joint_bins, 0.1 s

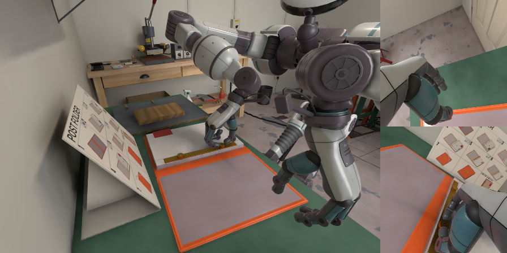R joints 145 28 -116 131 -123 83 -59, 605 -2 25, 0 1 -100, 98 -21 0, 10, tips 24 34 133, 27 73 136, 9 55 93. L joints 132 63 -90 110 85 -101 143, 705 334 109, 10 -43 -90, 7 -90 44, 41, tips 22 -28 153, 30 -88 154, 6 -89 154. Torso joints 288. Base. Camera 1020 471 434, -46 -76 -46, -84 54 -5

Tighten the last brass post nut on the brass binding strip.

125 120 133 120 146 147 155 12 129 129 127 128 128 128 128 127 126 128 128 128 128 128 128 128 87 128 128 128 128 128 128 128 128 128 128 128 128 128
